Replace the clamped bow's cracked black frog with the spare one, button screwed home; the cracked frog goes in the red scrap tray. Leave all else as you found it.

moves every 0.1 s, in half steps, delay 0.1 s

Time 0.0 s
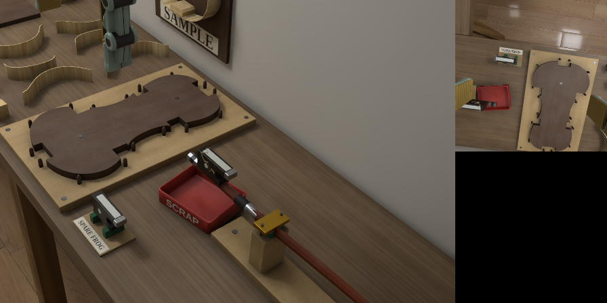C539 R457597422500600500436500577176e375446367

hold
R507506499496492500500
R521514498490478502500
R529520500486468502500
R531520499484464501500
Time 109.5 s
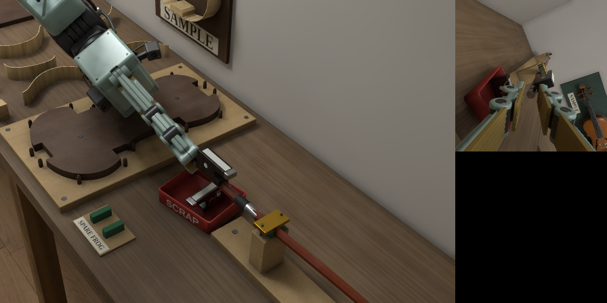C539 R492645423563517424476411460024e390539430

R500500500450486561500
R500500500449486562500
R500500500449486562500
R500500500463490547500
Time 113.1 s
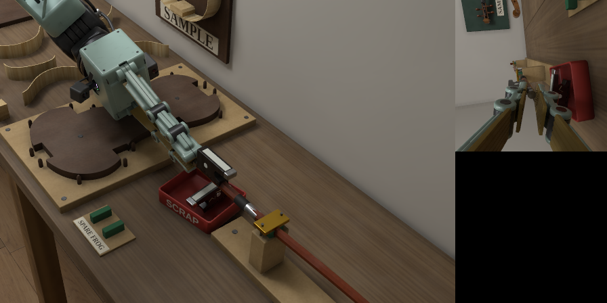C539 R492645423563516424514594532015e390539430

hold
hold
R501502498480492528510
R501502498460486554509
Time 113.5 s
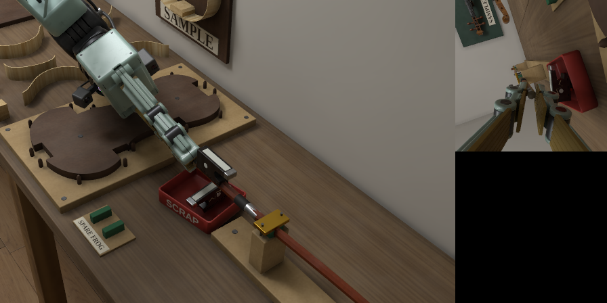C539 R492645423562517424524589539014e390540430

R503502499450484565500
R502500501450486565500
R499500502448486564500
R500500500449486562500
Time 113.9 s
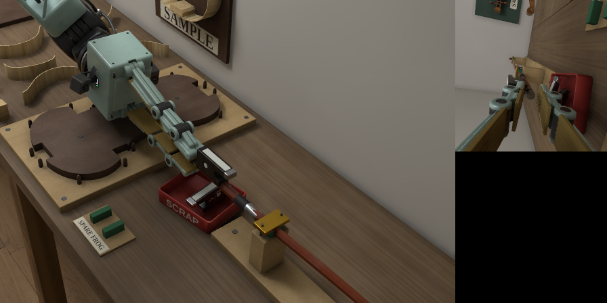C539 R492645422563517424480598506024e390539429

R500500500449486562500
R500500500451486563500
R500500500451486563500
R500500500450486561500
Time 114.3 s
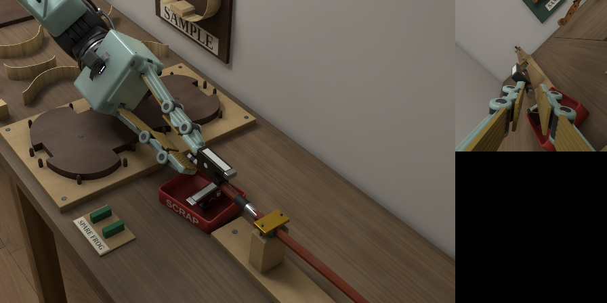C539 R492645423563518424440573467024e390539430

R500500500450486561500
R500500500449486562500
R500498500449486562500
R500500500449486562500
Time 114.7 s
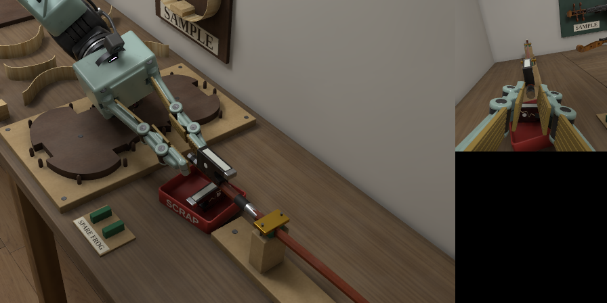C539 R492645422563517424422522441024e390539430

R500500500450486561500
R500500500452486561500
R500500500451486563500
R500500500452486561500
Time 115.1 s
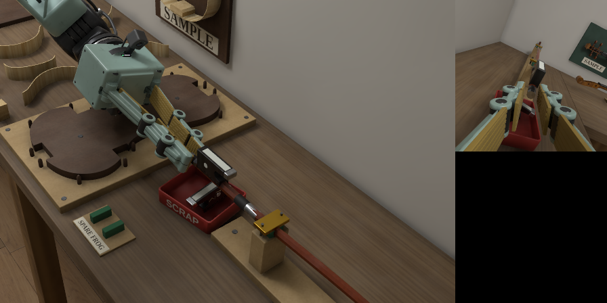C539 R492645423563517424433462436024e390539430

R500502500465490541500
hold
hold
hold
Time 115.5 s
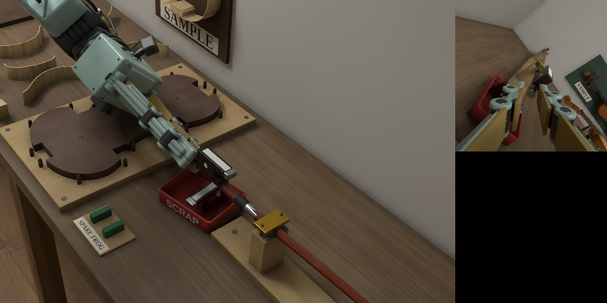C539 R492645422563517424453430446023e390539430

R500500500523506473487
R500500500544512448500
R500498500552514436500
R500500500552514436500
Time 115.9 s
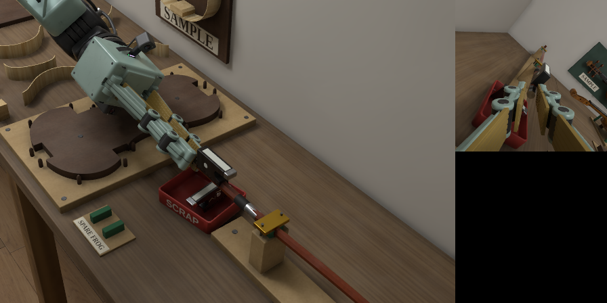C539 R492645422563517424439450438015e390539430

R500500500552514436500
R500500500551514438500
R500500500550514439497
R500498500546512444500
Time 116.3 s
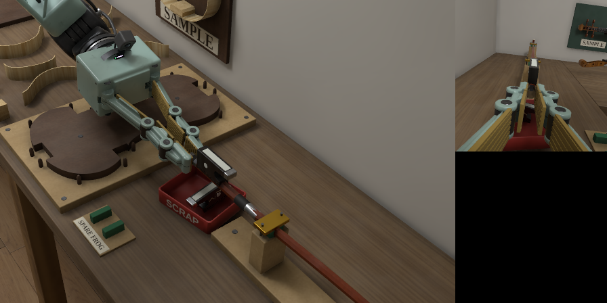C539 R492645423563517424422509438013e390539430

R498500499527508466500
R498500499510506489500
hold
hold
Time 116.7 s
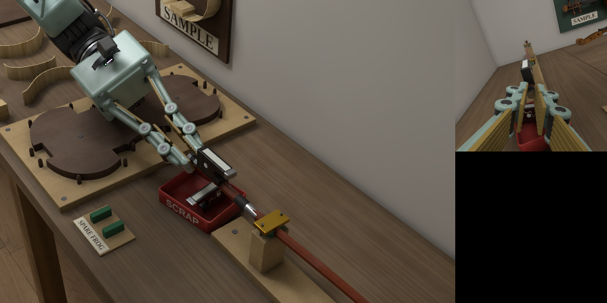C539 R492645423564517425426542447013e390538430

hold
hold
R500500500500500500500
hold
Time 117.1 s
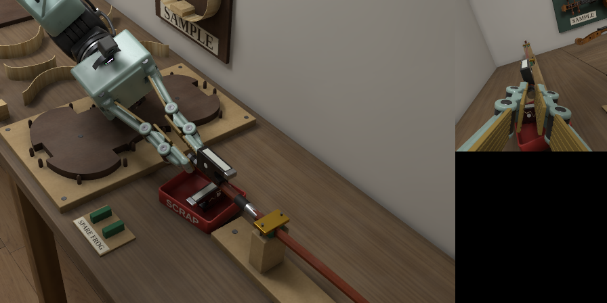C539 R492645423563517425426542447013e390539430

hold
hold
R500500500500502500527
hold
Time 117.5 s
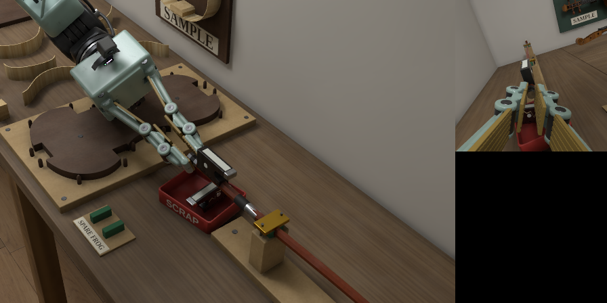C539 R492645423564517425427542447013e390538430

hold
hold
hold
hold
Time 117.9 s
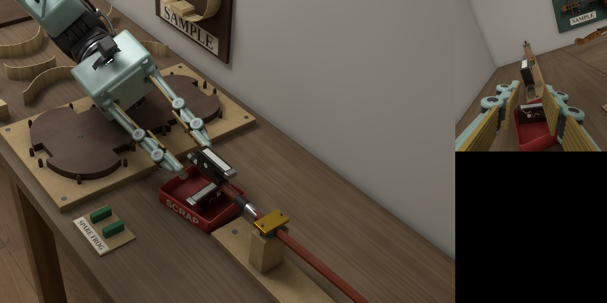C539 R492645423563517425426542447040e390539430

R499500502
R490500513499500502500
R477498525500500504500
R476486528505498513500
R481474522509494524500
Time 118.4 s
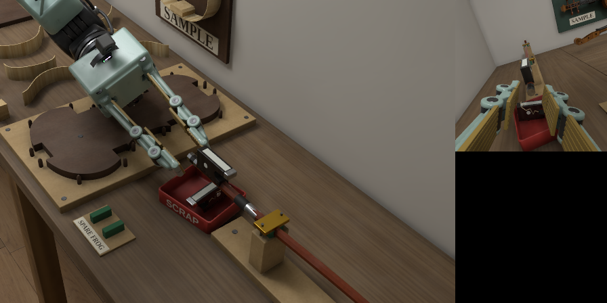C539 R490645425563518425426541447041e389539431

R490468511510492531500
R496468505511492534500
R499468502513492535500
R499466502514492533500
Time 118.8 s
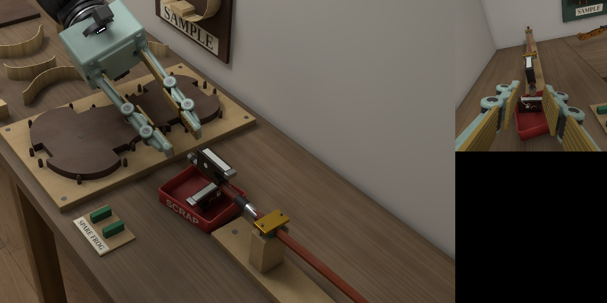C539 R487639428563534430422529444041e385521428

R499468502514492533500
R497470501511492534500
R498466499511492534500
R499468502512494532500
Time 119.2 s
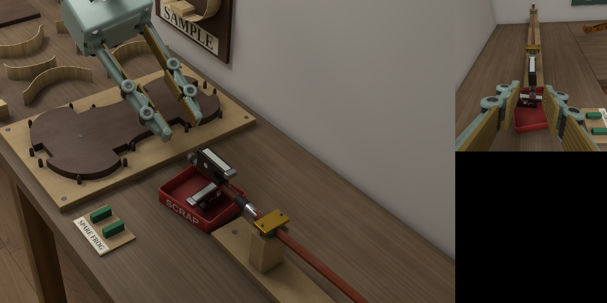C539 R487632429557553437421514440041e384503420

R499468502513494530500
R499474502512494527500
R500482500507496519500
R501494503503498508500
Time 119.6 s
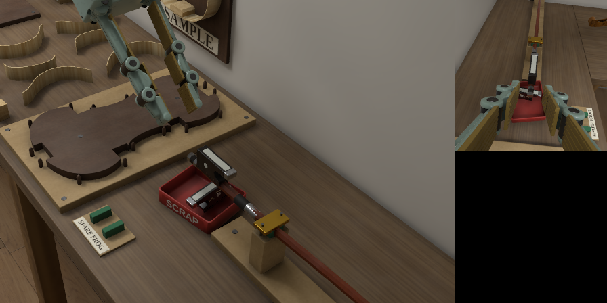C539 R486626429547568444423502437041e385491411

hold
hold
R501500498
hold
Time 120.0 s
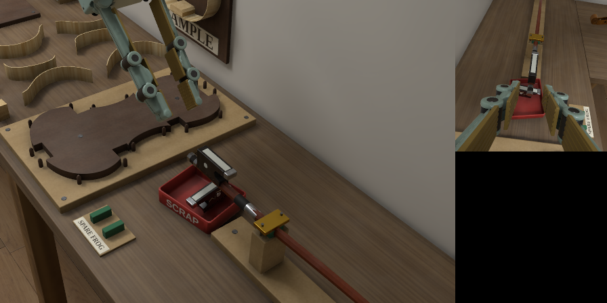C539 R486625429545571446423500436041e385490410

hold
hold
hold
hold
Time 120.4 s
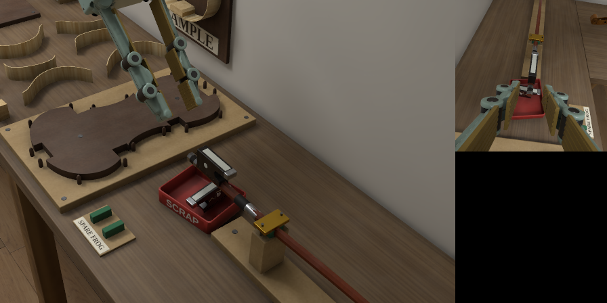C539 R486625429545571446423500436040e385489410

hold
hold
hold
hold
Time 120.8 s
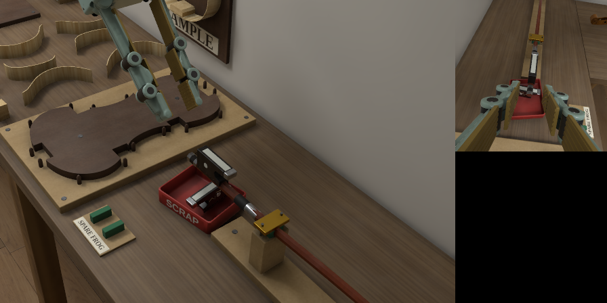C539 R486625429545571446423500436041e385490410

done
